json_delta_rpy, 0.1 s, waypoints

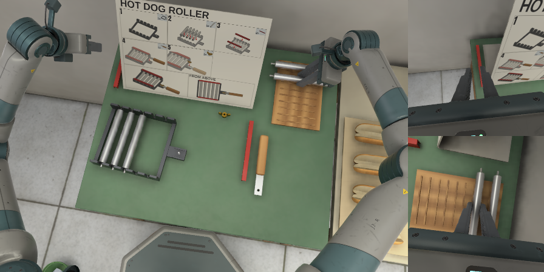R 751 -329 877, 6 32 -95, 100 -4 5, 21. L 706 300 1015, 47 -16 -87, -2 -99 17, 23. Base. Camera 208 -88 1911, 29 4 -96, 13 -99 -1

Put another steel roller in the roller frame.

{"right": {"position": {"x": -19.8, "y": -2.5, "z": 30.0}, "rotation": {"roll": 0.0, "pitch": 0.1, "yaw": -6.1}, "grip": 0.08}, "left": {"position": {"x": 0.3, "y": 0.6, "z": -0.3}, "rotation": {"roll": 0.0, "pitch": 0.0, "yaw": -0.1}}, "base": {"forward": -0.6, "left": 0.1, "turn_left": 0.0}}
